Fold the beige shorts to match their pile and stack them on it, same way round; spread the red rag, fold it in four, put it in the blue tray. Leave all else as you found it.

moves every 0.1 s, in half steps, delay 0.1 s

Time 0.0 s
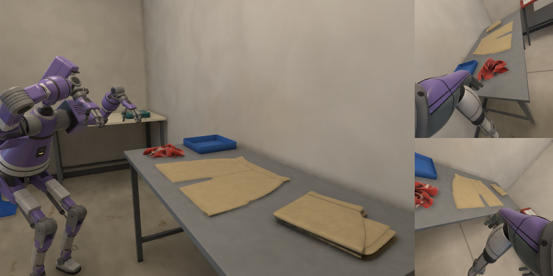C512 R359557596500600500591500460096t515488623i521606624m504606625r487607622e309522537 L372570710500600500409500541096t515512623i521394624m504394625r487393622e304573747

hold
B502499501
B508498503
B516496507
B525494511
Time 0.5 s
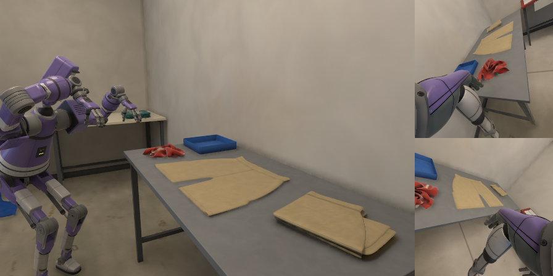C512 R361556596500600500592500460096t515488623i521606624m504606625r487607622e310522537 L372570710500600500408500540096t515512623i521394624m504394625r487393622e304573747

B533492514
B539491517
B546490520
B553488522
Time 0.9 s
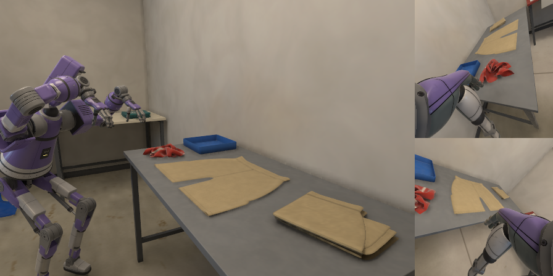C512 R374556592500600500593500464096t515488623i521606624m504606625r487607622e324522531 L381570706500600500407500536096t515512623i521394624m504394625r487393622e311573740

B558487524
B562486527
B566485529
B568485529
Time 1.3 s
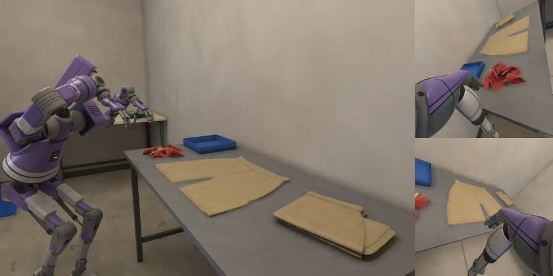C512 R398557586500600500596500471096t515488623i521606624m504606625r487607622e351522522 L396570700500600500404500529096t515512623i521394624m504394625r487393622e323573730

B571484530
B572484531
B572484531
B572484531
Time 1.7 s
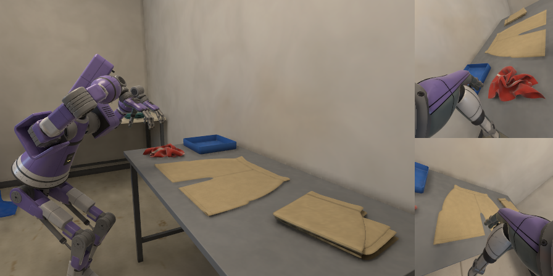C512 R423557581500600500598500478096t515488623i521606624m504606625r487607622e385522513 L413570695500600500402500522096t515512623i521394624m504394625r487393622e339573718

B569485529
B566485528
B562486527
B558487525
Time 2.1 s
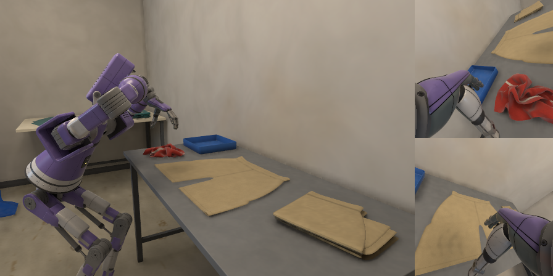C512 R452557579500600500599500487096t515488623i521606624m504606625r487607622e420522508 L431570691500600500401500513096t515512623i521394624m504394625r487393622e356573708

B553488523
B546490520
B538491517
B531493513
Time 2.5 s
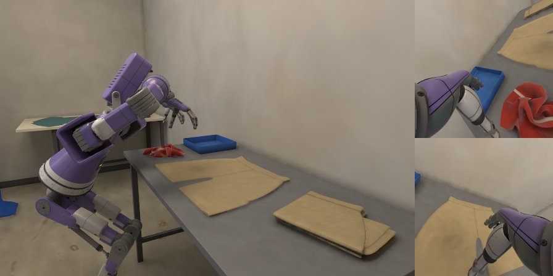C512 R476557579500600500600500494096t515488623i521606624m504606625r487607622e446522506 L447570689500600500400500506096t515512623i521394624m504394625r487393622e369573701

B523494510
B515496507
B507498503
hold
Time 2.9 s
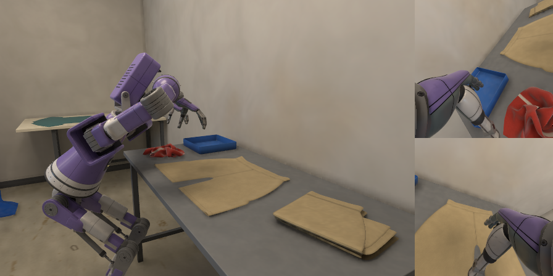C512 R485557579500600500600500497096t515488623i521606624m504606625r487607622e459522505 L453570689500600500400500503096t515512623i521394624m504394625r487393622e376573698

hold
hold
hold
R495504503500492500500t500504501i500496501m500496500r500496500 L508502495500504500500t500496501i500504501m500504500r500505500
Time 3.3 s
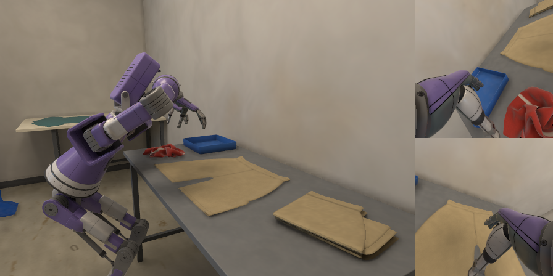C512 R484557579500600500600500497096t515488623i521606624m504606625r487607622e459522505 L453570689500600500400500503096t515512623i521394624m504394625r487393622e376573698

R488510507500482500500t500510501i500490501m500490500r500490500 L517502489500506500500t500490501i500510501m500510500r500510500
R485512509500476500500t500511501i500488501m500488500r500488500 L525502484500508500500t500489501i500512501m500512500r500512500
R483512511500476500500t500513500i500488500m500488500r500488500 L528504485500510500500t500487500i500512500m500512500r500512500
R482514513500474500500t500512500i500489500m500488500r500488500 L532504483500512500500t500488500i500511500m500512500r500512500
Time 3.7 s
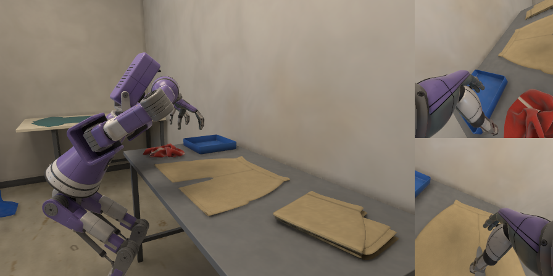C512 R482558580500600500600500508085t515497624i521596626m504598625r488598622e460524504 L456571687500600500400500507085t515503624i521404626m504403625r488402622e378572699

R481516514500472500500t500512500i500489500m500488500r500488500 L535504481500512500500t500488500i500511500m500512500r500512500
R480516513500470500500t500506500i500490500m500489500r500489500 L537504477500514500500t500494500i500510500m500511500r500510500
R480516513501470502500t500505500i500495500m500495500r500495500 L541506475499516498500t500495500i500505500m500505500r500505500
R478516514501468502500t500504500i500497500m500496500r500497500 L542506474499516498500t500496500i500503500m500504500r500503500
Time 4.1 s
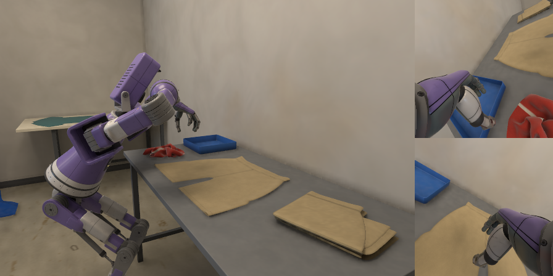C512 R478562584500600500595500530056t515510624i521581626m504582625r488582622e461527502 L464572682500600500402499518056t515490624i521419626m504418625r488418622e383569700

R476518515500468500500t500503500i500498500m500499500 L545506474500516500500t500497500i500502500m500501500
R476518515500466500500t501515499i500491499m500495499 L547506473500516500500t501485499i500509499m500505499
R477518516500464500500t500502500i500498500m500499500e504518491 L549506472500518500500t500498500i500502500m500501500
R476518518501462502500t500499500i500502500 L552506470500518500500t500501500i500498500
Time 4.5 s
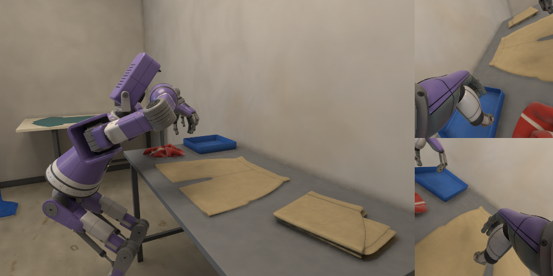C512 R473565587500600500585500552043t516519624i521575625m504578625r488580622e462532500 L474573677499600500404499529043t516481624i521425625m504422625r488420622e390565702

R475520516501464502500 L554506469501520497500
R475520516500464500500m500501500 L554508469499520498500m500499500
R476520518500462500500 L554508469500520500500
R474520519500462500500 L555506468500520500500
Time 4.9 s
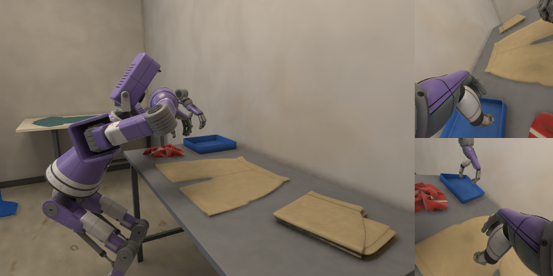C512 R468569590500600500568500573049t515515624i521579625m504579625r488580622e464536499 L485575670499600500410500543049t515485624i521421625m504421625r488420622e400560702

R475520516501462502500 L555506468499520498500
R475520516501462502500 L554508469499520498500
R474520519500462500500 L555508468502520499500
R476520518500462500500 L555508468502520499500
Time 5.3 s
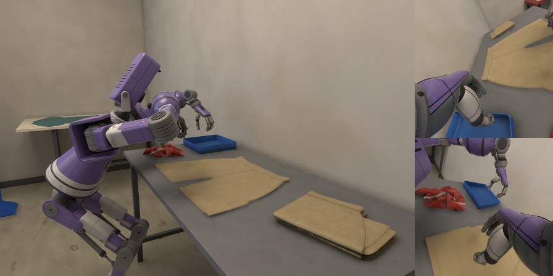C512 R462573594500600500546500589050t515515624i521579625m504579625r488580622e466543500 L496576663499600500417500556050t515485624i521421625m504421625r488420622e411554701

R475520516500462500500e507522512 L555506468499520498500
R473520517501462502500e507522512 L554508466499520498500
R476520518501464502500e508522514 L551506468500518500500e556488480
R476520518500464500500 L552506470500518500500e558494476
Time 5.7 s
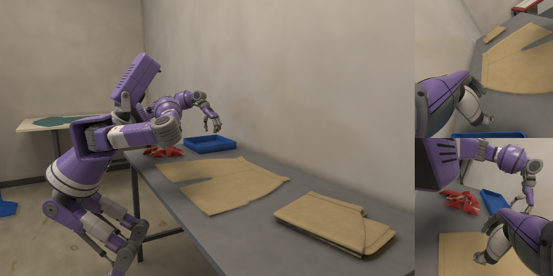C512 R457577597500600500523500597050t515515624i521579625m504579625r488580622e467547502 L506577657500600500425500566050t515485624i521421625m504421625r488420622e423549697

R475520516500464500500 L552508470500518500500e554492473
R476518515500464500500 L549506472499518498500e553490472
R478516514501466502500 L547504473501516497500
R477518516501468502500 L545506474501516497500
